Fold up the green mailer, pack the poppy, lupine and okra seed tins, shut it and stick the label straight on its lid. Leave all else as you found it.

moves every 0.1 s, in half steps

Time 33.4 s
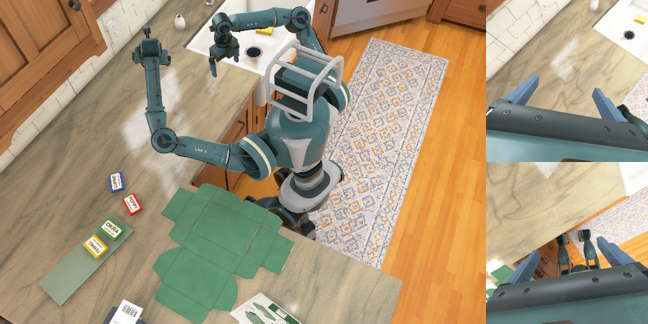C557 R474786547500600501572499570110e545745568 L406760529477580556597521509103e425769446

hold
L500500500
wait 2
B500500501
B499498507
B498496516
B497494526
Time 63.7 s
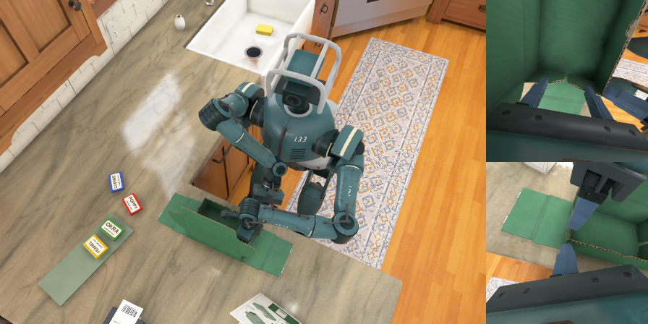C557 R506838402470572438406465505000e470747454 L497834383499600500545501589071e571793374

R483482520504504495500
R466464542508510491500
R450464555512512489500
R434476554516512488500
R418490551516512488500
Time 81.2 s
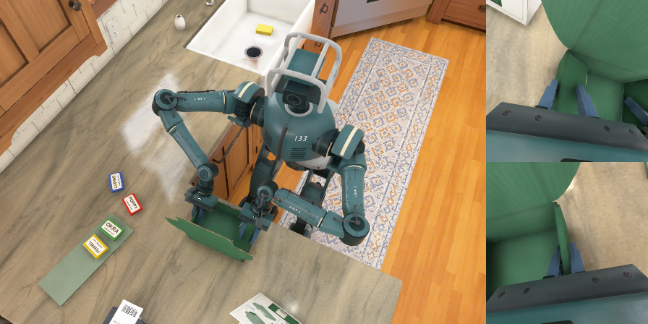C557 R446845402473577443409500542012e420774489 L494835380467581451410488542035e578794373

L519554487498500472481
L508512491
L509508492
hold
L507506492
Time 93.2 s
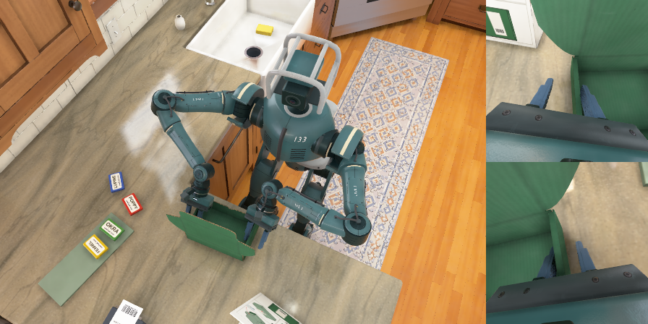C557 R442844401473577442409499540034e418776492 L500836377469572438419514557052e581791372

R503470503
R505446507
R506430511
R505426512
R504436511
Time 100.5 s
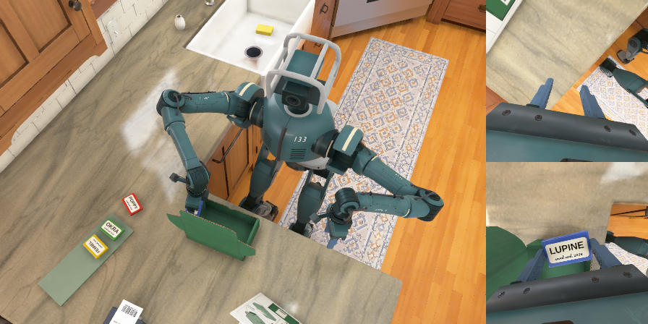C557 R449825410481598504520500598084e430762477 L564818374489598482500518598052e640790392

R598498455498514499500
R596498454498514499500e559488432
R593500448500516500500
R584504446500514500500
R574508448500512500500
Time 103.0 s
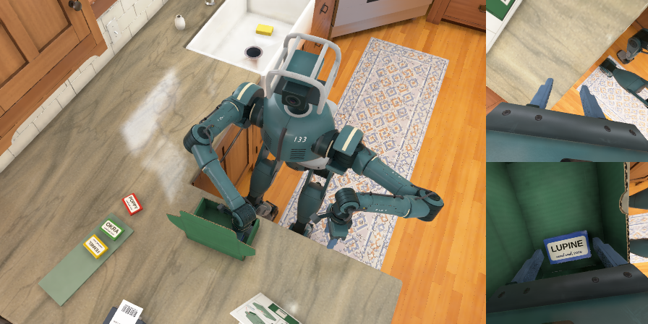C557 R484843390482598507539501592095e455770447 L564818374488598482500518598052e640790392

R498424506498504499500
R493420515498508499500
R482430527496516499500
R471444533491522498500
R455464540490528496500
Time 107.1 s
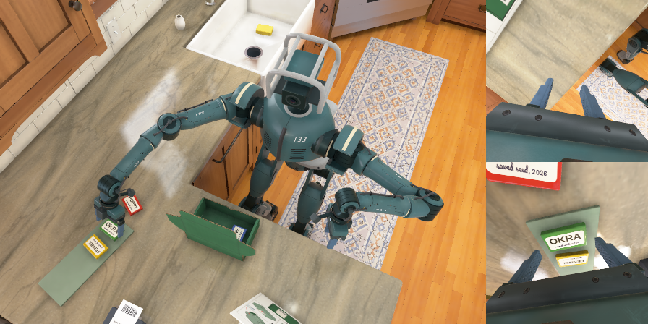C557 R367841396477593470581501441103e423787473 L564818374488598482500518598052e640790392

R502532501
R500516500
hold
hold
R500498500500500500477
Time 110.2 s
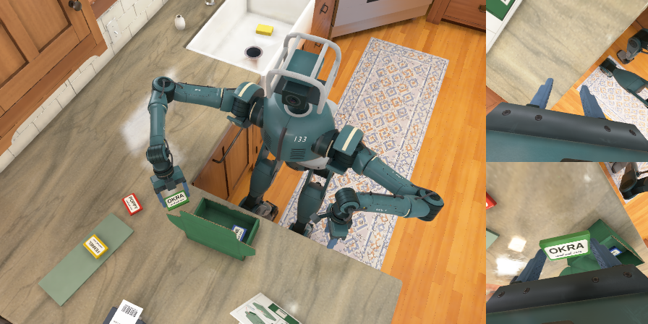C557 R432825416518593467587500549084e416777510 L564818374488598482500518598052e640790392

R579494468498464499500e507484453
R579494468500464500500
R577494466500464500500
R576496465500464500500
R573498462498464499500
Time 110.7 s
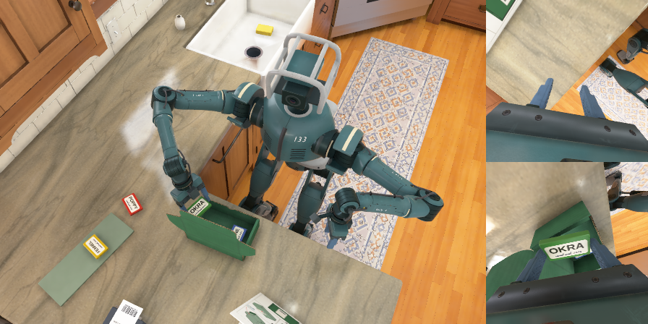C557 R454824407528593475565501576084e419774495 L564818374488598482500518598052e640790392

R571502461498464499500
R564506457500468500500e522496432
R557508459500470500500e525496434
R543508466498476499500
R529506475498482499500
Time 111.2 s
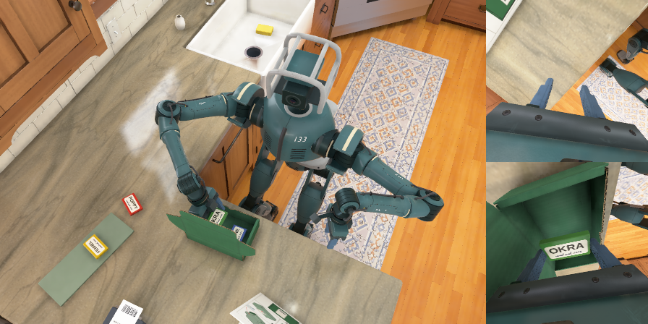C557 R469826396534593484542500591084e424774477 L565818374488598482500518598052e640790392

R515502486
R505500497
hold
hold
R501526498
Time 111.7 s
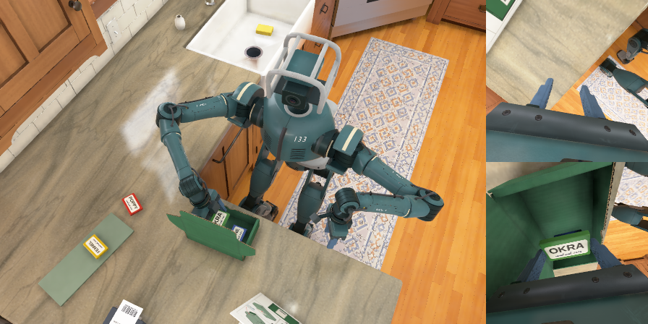C557 R470827395534593484540501592084e425774475 L564818374488598482500518598052e640790392

R501552498
R501568498
R500566500
R503556500
R503544500 L497500500500498500474
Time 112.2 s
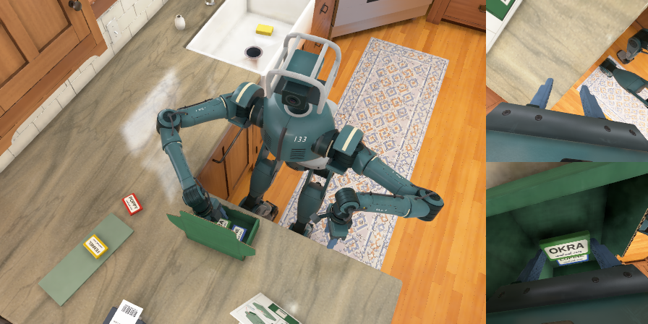C557 R471843395535593485540500592084e424781473 L564818374488598482500518598051e640790392

R508530497e504504493 L479500503499490504500
R511520496500500500511 L459502504496480510500
R508510497 L447502507493474515500
R501498498 L441502507494470516500
R497468500 L439500506494470516500e461484474
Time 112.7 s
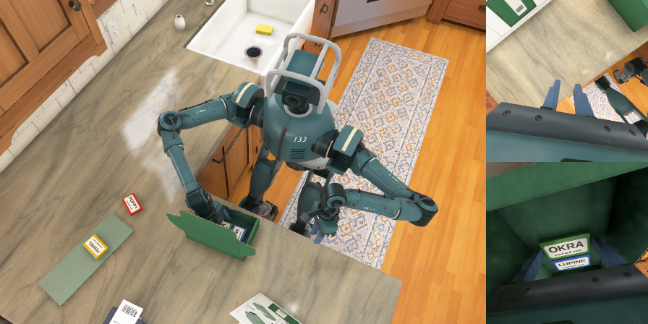C557 R472846394535593485540500592095e425782471 L552818375483595475476521595026e634788387

R492438503 L439502506493470518500e460484476
R488422514500496503500 L441500507493470518500e457484476
R483418522500492503500 L440500508494468519500
R471430533500486506500 L438500507494468519500
R455448543501480508500 L439502506494470516500
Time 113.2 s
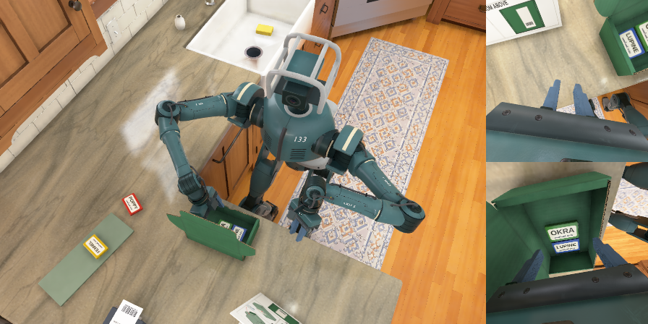C557 R466826400532594487532502595095e424775478 L535818377477590462446520582026e620784380

R437468548499474510500 L441502504494470516500
R421488551499470510500 L442500505493470518500
R409500550499470513500e482506548 L441500507493470518500
R400508548499470513500e485506545 L441500507493470518500
R398510547499470513500 L442500505493470518500
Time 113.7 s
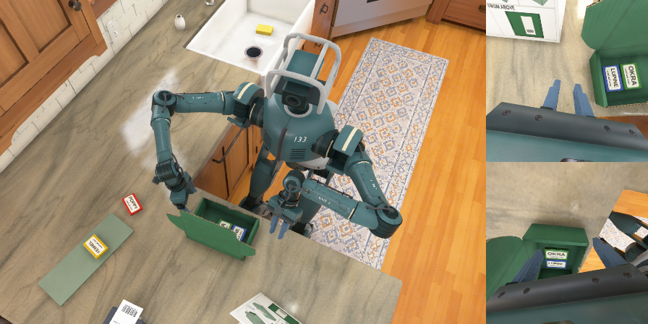C557 R442824414524597494504505600095e419775491 L518818378476583449422515561026e601781375

R397512545499470513500 L442502505494470519500
R396510540501470514500 L441506507496470517500
R395506536501470514508 L441510507495474515500
R393502526499468513500e498502511 L442526505495480512500
R392500517499468513500e501498498 L444542504496488507500
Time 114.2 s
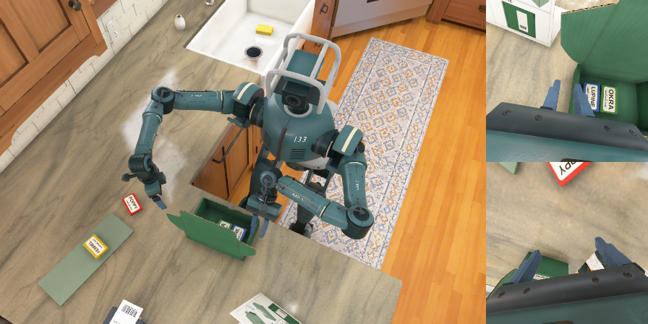C557 R413826423514599499474505597103e417779498 L502823380478577440409506541026e580781374

R390500508498470514500e502500486 L455558500499494504500e452522503
R390504502498470514500 L467566498
R397510500499470513500 L483566496
R409516498499474513500 L492562493
R428516498499480510500 L498550493
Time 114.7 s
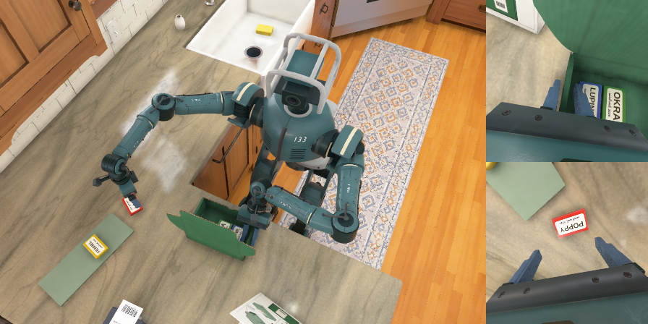C557 R385828424503600500450502586103e417780492 L496840379479577439408505539026e572790374

R448514499501484508500 L500536494
R473508498 L500520497
hold
R500500497499500502500
hold
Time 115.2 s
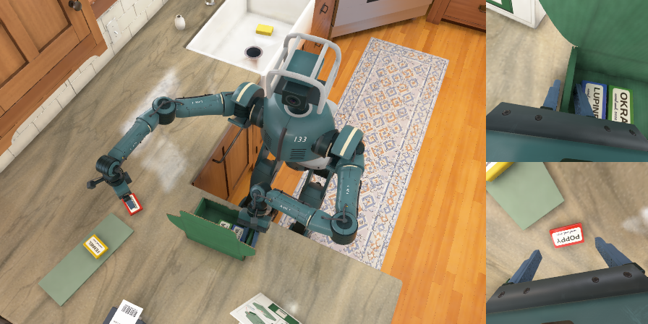C557 R380830424500600500445500584103e418781488 L496844378478577439408505539026e572793374

R500504500 L500500500498500499490
R500530500 L503500500497500495500
R502558501 L506500500497498492482
R502568501 L503502500498498493500
R502564501 L501506498498500496500
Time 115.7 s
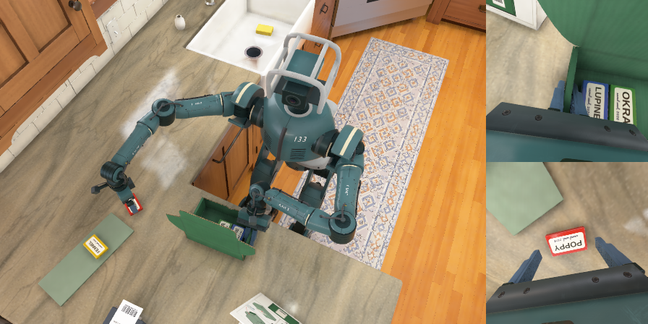C557 R381841424500600500445500584103e417786490 L496843378481576438408508539011e570792374

R502550501 L501512498e493496502
R500534500500500500477 L501514498
R498518499 L503516497
R498504499 L503522497498498493507
R500480497 L503528497
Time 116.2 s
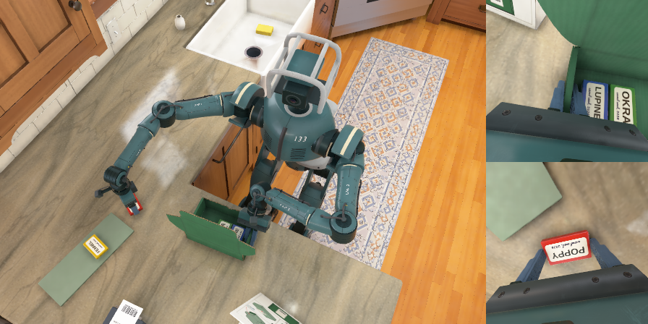C557 R381847424500600500445500584085e416789490 L496844378479576438408507540012e571792374

R503462497 L503534497
R507450495 L501538498
R511446494 L501542498
R518446489e505468497 L501544498
R522452487 L501544498
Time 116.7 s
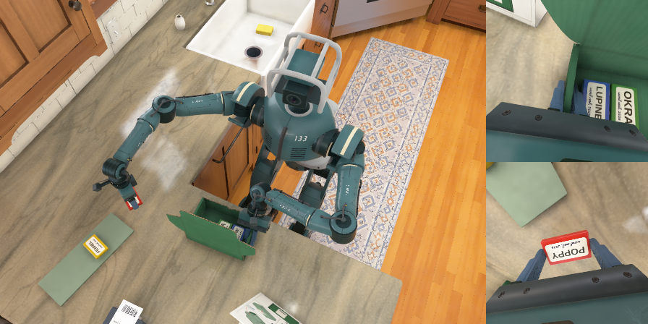C557 R385832423500600500445500584084e417783490 L496845378480576439408507539012e571793374

R522460487
R516472490
R508488494
R501498496
hold
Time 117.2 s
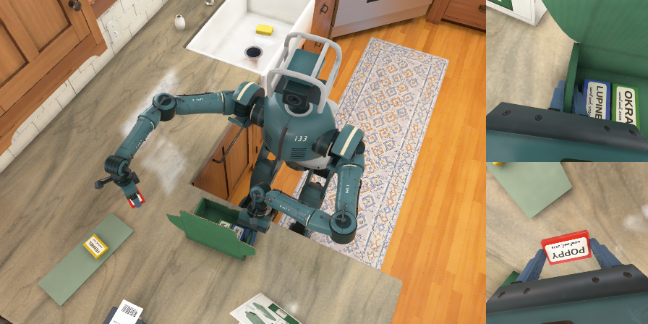C557 R388827422500600500445500584084e418779490 L496845378480577439408507539012e571793374

hold
hold
hold
R494506495
R492506493
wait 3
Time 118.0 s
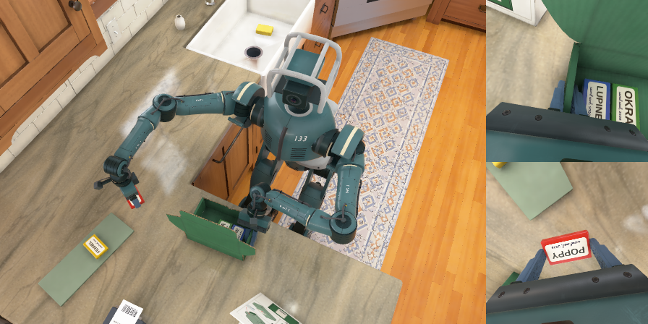C557 R388827421500600500445500584084e418780490 L496845378480577439408507539012e571793374

R528502498500512500500 L501524498497498495510
R561502500500524500500 L500512500497496497516
R581498501500530500500 L497498500498496506500
R591496502500534497500 L496490499499498513500
R594496499500534497500 L498492499
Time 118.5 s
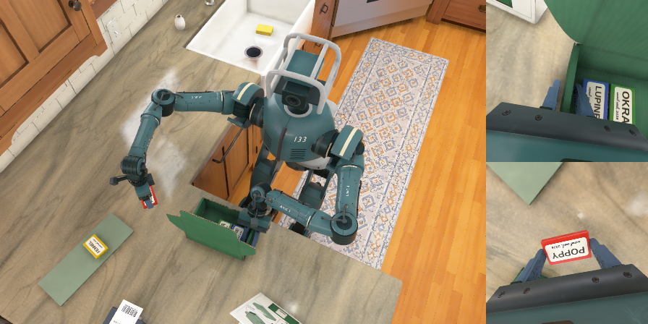C557 R404827422500600499464500593084e417778496 L496845379478578441408503538028e572793374

R597496495501536498500 L500492500
R595496485501536498500e508480488 L500472506499500502500
R592496477501536498500e511478475 L503446508
R590494470500536500500e513482464 L506430511
R589494461500536500500e518480455 L508426509498504499500
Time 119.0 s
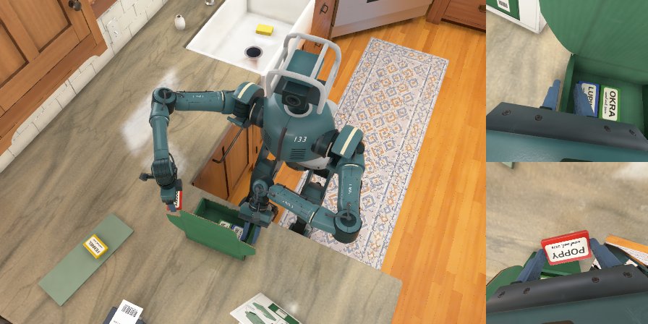C557 R430826417499600500498500600084e419774492 L497834380476577440408501538028e573788374

R586496456498536499500e523480446 L510434506500512497500
R583500453498536499500e527482441 L514442502503518497500
R575504451500534500500 L517452499501526496500
R566508451500530500500 L518462497502532494525
R552508458498524499500 L517466496502534494500e557486499
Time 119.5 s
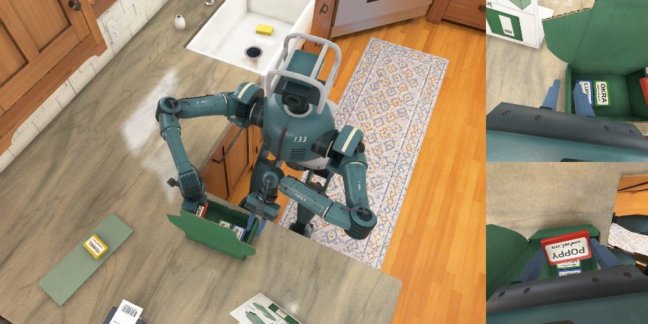C557 R452826405499600500530500595084e427769476 L501818381468578447417504556029e583781374

R536508471498518499500 L514466496502536494500
R519504485 L511462499502538494500
R505502494500502500500 L511462502504538493500
L511462502504536493500
L511462502502536494500
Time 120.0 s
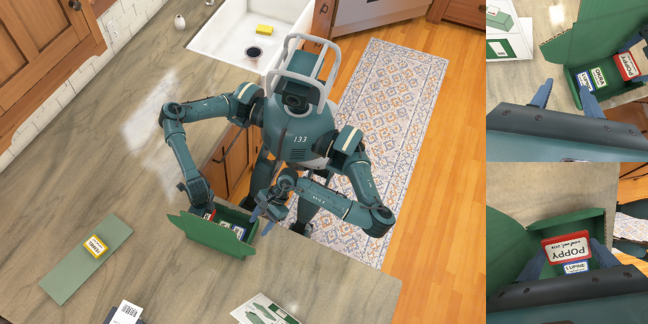C557 R457827400500600500538500592084e430769471 L504808381457582463442506581053e596779374

L513462501504538495500
L513462501504538493500
L513462501504538493500
L513462501502536494500
L514462502502536494500
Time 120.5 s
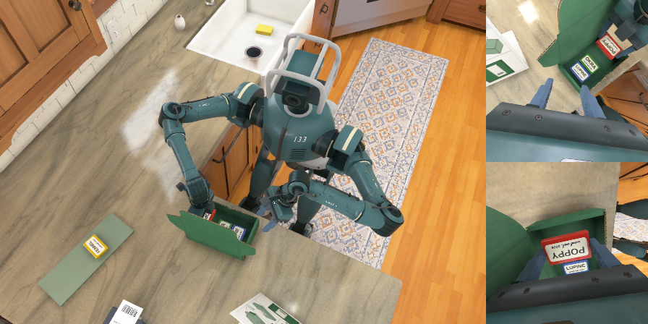C557 R457827400500600500538500592084e430769471 L508797381452586482475506597053e602779375

L514462502502538494500
L514462502502538494500e500490503
L514462502504536493500e497486503
L516460500504536493500
L516462500502538494500
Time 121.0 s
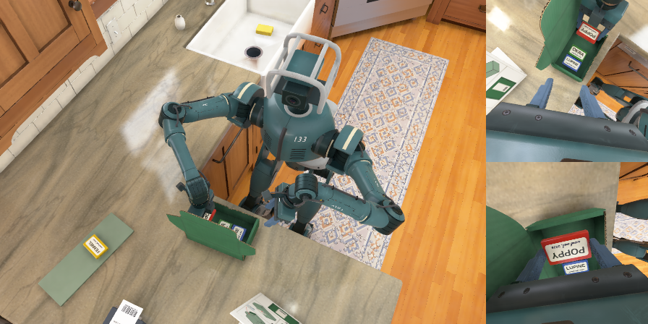C557 R457827400500600500538500592084e430769471 L512786382454589502511503599053e601777376

L514466502502536494500
L514468502502532494500
L511474502501524496500
L507482501500516497500
L504490501501510498500
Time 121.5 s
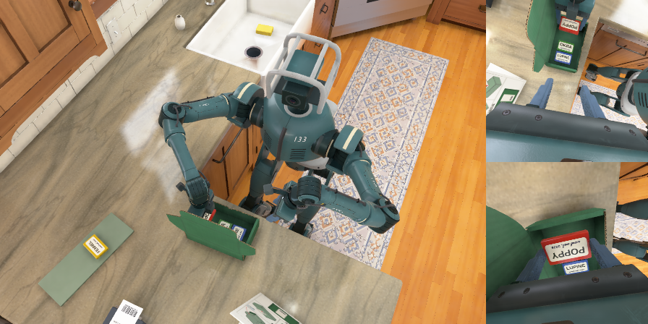C557 R457827400500600500538500592084e430769471 L516778382460591515537501593053e597774376

hold
hold
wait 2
R502498501
R503496503
hold
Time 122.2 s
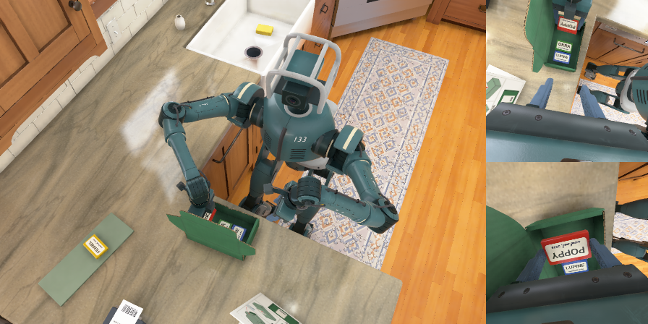C557 R457827401500600500538500592084e430769471 L516778382461590516538500592053e596774376

hold
R499504502 L495502496
R497526503 L479510484501500508500
R496552502500502500500 L460518470501500517500
R497566500 L450524457503500521500
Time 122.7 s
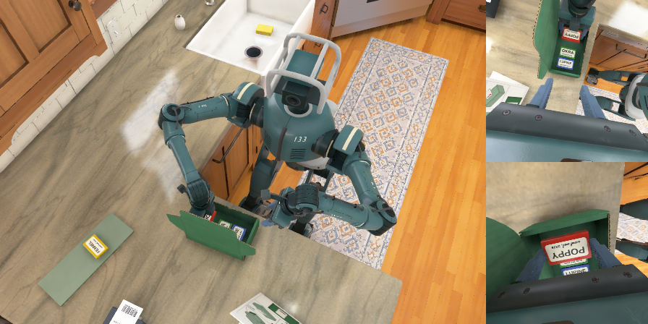C557 R456834401500600500539500592084e429772471 L510781377453587517538502592053e595777375

R500568500 L444524451503502524500
R500558500 L443526456503502524500e488528492
R504544498 L445532466504500520500
R508530497 L449538479501500514500
R511520496500500500511 L455540490501500508500
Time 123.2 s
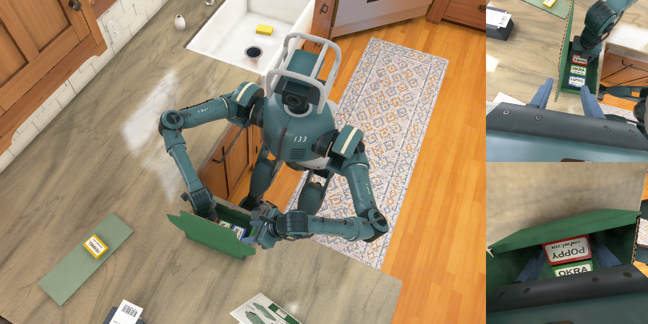C557 R458847401500600500539500592085e428778469 L495790368440577520539507592053e591785373

R508510497 L465534501
R503498500 L473528506500500503500
R496468502 L488516505
R493438502e502470513
R491422511498500496500e498462527 L500500500
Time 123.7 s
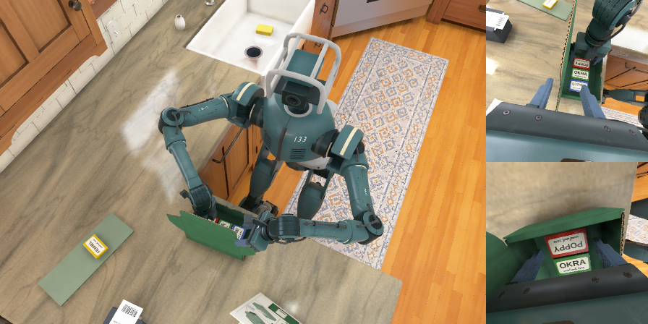C557 R457839401500600499539501592095e428775470 L491795369438576520539507592053e589789372

R489420519494498492500 L500500500
R476426527489498485500
R464436532487498478460
R450452536484498473460
R437464536481496470460
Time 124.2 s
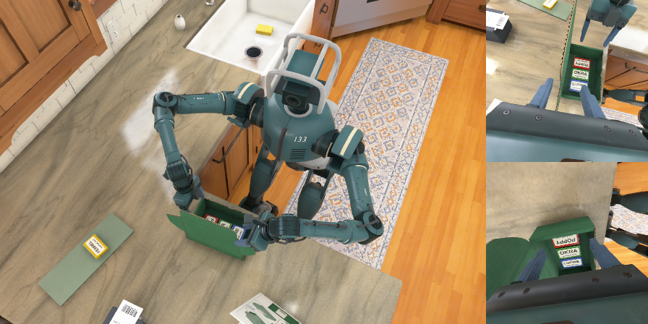C557 R448821409519597487537505593079e421773487 L491795369438576520538507592053e588789372

R426474531479496469500
R420480518479498469500
R423486500479498469500
R432488478481496470500
R443488450481496470500e503518460
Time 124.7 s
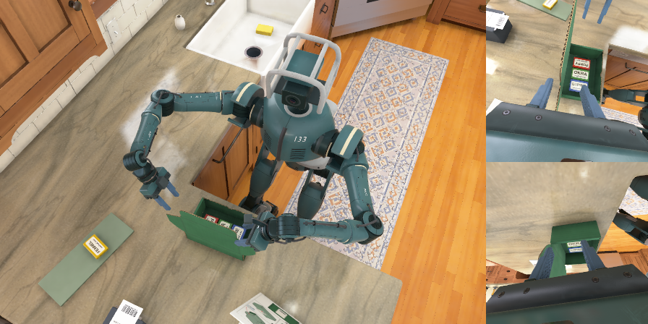C557 R427816409548583470537512592053e415783499 L491795369438576520538507592053e588789372

R453488430479498469500e509516431
R459486422480498472500
R468486424484498476500
R477486435486498480500
R485488450489500485500
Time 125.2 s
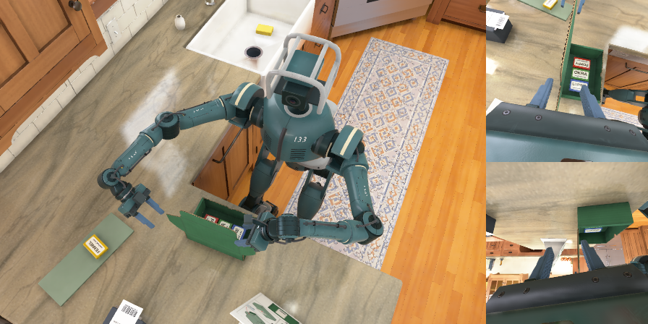C557 R418812390567563460538517591053e422788476 L491795369438576520538507592053e588789372

R492494472494500492500
hold
hold
hold
L485522508500498500472
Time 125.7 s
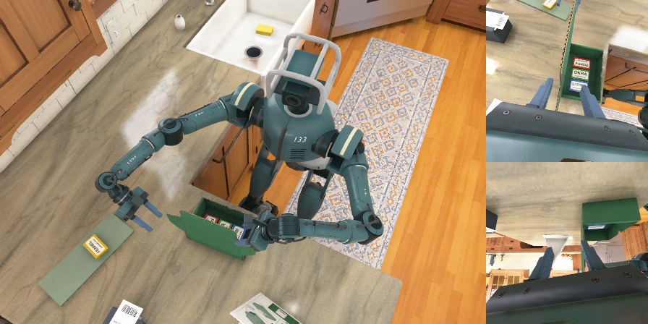C557 R418812388569560459538518591053e425789469 L490795369438576520538507592053e588789372

L470542513500498500460
L468542512500500500460e487510499
L477532509500500500460
L488520508496500502500
R504500498 L496510510492500503500
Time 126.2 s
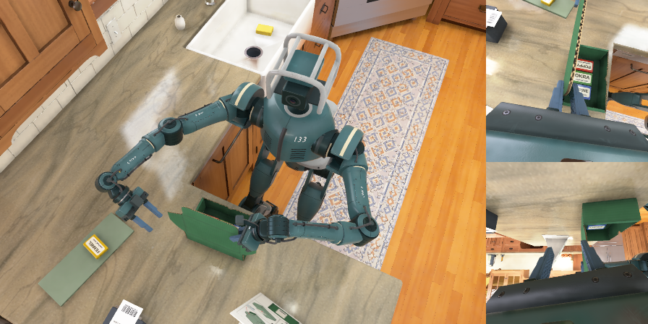C557 R418812387568560459538518591053e425789469 L484804372438576518538509592010e586792372

R515500492 L502504513488500505500
R527500484500498500500 L505504515488500505500
R534500485 L503502508492500503500
R536502492
R530506521 L500502500
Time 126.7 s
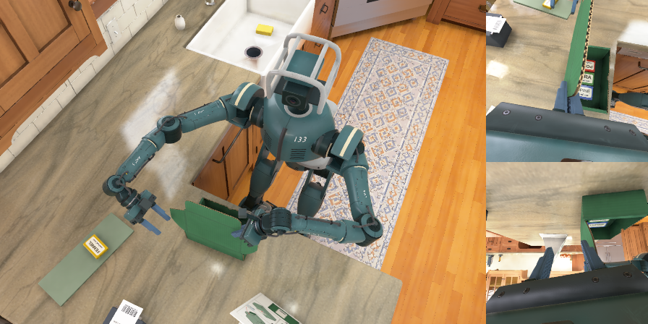C557 R426812385569561460537518591053e424789472 L485804374436575512537517591002e589792372

R529510546
R533508547
R542508534
R548506518
R549504508501500498497e495492524
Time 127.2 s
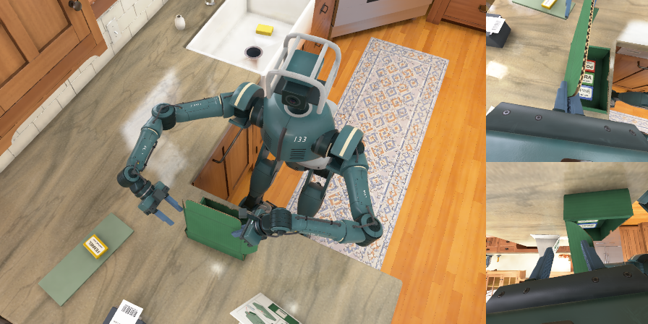C557 R436814395569561460538518591053e416791489 L485805374436575513538517591002e589793372

R548502497e498492511
R545500488500500500492
R539498483
R531498482498500499490
R524498481
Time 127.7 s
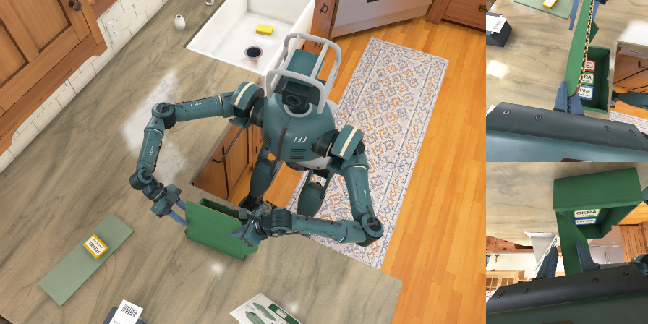C557 R446814392569561460538518591034e417789489 L485805374436575512537517591002e589792372

R519500482500500500485
R516500485
R511500488500500500474
R505500491
R502500491
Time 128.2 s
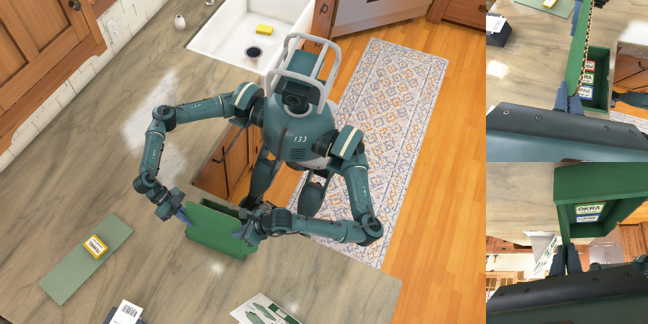C557 R449814389569561461537518591007e418789485 L485805374435575512537517591002e589792372

R501500493
hold
L497502503500500500500
R501500496498504499500
hold
L497500503500500500520
hold
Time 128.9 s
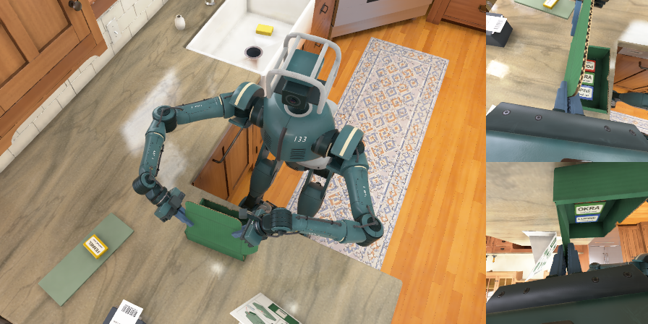C557 R450814388569561461536517592006e418789485 L485805374435575512537517591006e589792372

hold
L499500502
L503496500
L524472494
L543448484
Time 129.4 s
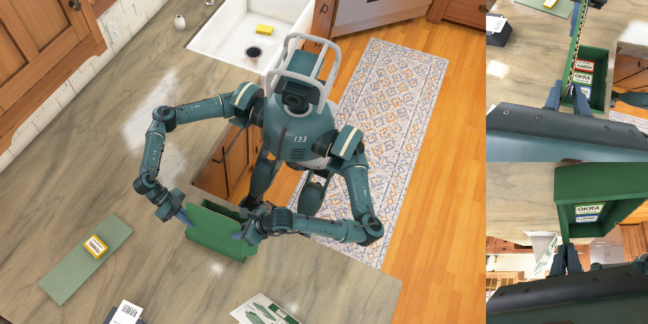C557 R450814388569561460537517591006e418789485 L487802374435575512537517591022e590791372

L543450463
L531468443500500500530
L521502431
L516536427
L517550441
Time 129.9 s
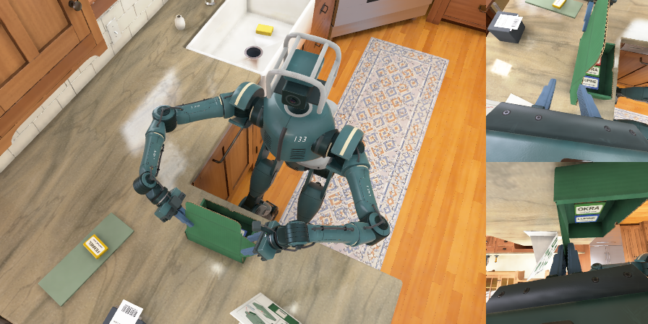C557 R450814388569561460538517591006e418789485 L495798358435575512537517591046e594791372

L517552459
L512556484
L507560504e523522501
L512542529
L516522551
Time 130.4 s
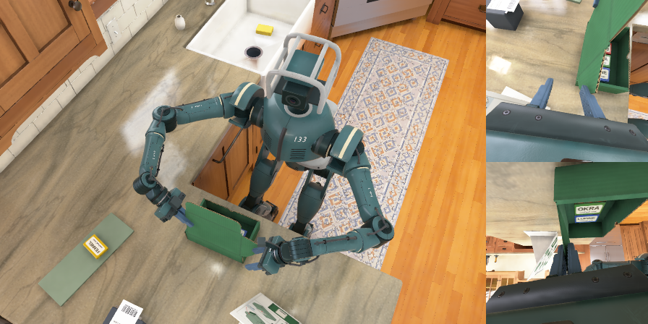C557 R450814388569561460537517591006e418789485 L499813356435575512537518591052e600798373

L510512559
L497512556
L482510548
L475506541
L465504534
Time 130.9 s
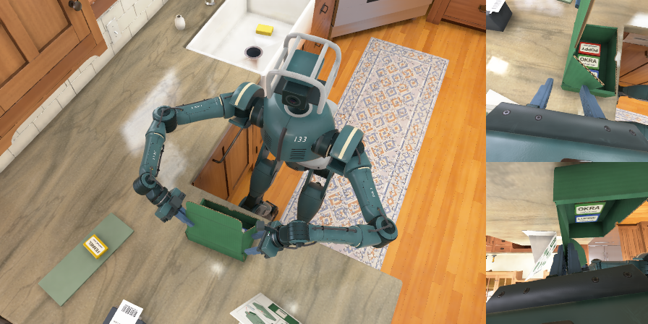C557 R450814388569561461536517592006e418789484 L497815369435575511536518591052e602799373

L461502527500502500492
L461500517
L464496511500500500483
L469498505e473492498
L471498506502500501485e476490497
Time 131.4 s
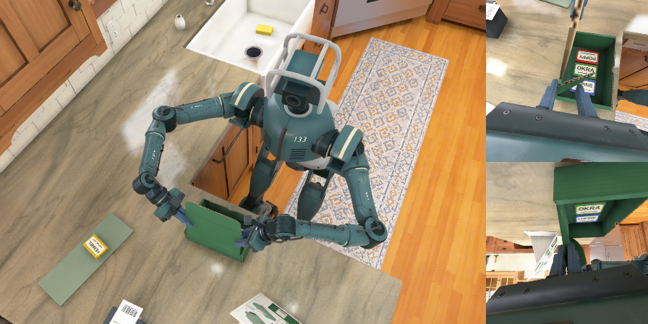C557 R449814388569561460537517591006e418789485 L488815373436576512537518591034e593798372

L479500503
L483500504500500500474
L487500502
L490500502
hold
